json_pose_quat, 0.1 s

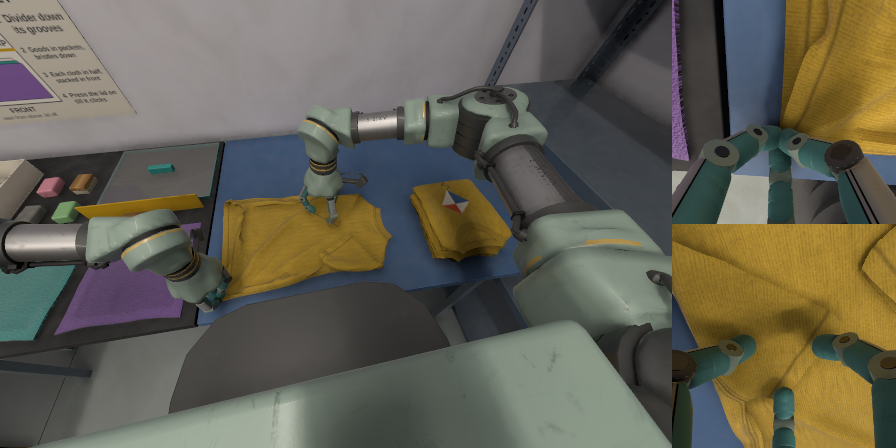R 509 -68 32, -1 2 -100, -67 74 2, 49, tips 0 -33 147, 29 17 147, -28 16 147. L 331 204 16, 1 0 -100, 54 -84 0, 0, tips 0 2 146, 6 -5 148, -4 -6 147. Base. Head -12 54. Camera 97 -14 551, 57 -12 -82, -20 -98 0
{"right": {"position": [0.509, -0.068, 0.032], "rotation": [0.003, 0.358, -0.934, -0.010], "gripper": 0.049, "thumb": [0.000, -0.033, 0.147], "index": [0.029, 0.017, 0.147], "middle": [-0.028, 0.016, 0.147]}, "left": {"position": [0.331, 0.204, 0.016], "rotation": [0.001, 0.960, 0.281, 0.004], "gripper": 0.000, "thumb": [0.000, 0.002, 0.146], "index": [0.006, -0.005, 0.148], "middle": [-0.004, -0.006, 0.147]}, "base": [0.000, 0.000, 0.000], "head": [-0.202, 0.950]}

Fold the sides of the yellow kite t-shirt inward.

{"right": {"position": [0.508, -0.066, 0.028], "rotation": [0.004, 0.358, -0.933, -0.015]}, "left": {"position": [0.330, 0.204, 0.014], "rotation": [0.000, 0.960, 0.282, 0.003], "gripper": 0.042, "thumb": [0.000, -0.024, 0.128], "index": [-0.027, 0.015, 0.117], "middle": [0.027, 0.015, 0.117]}, "head": [-0.204, 0.950]}
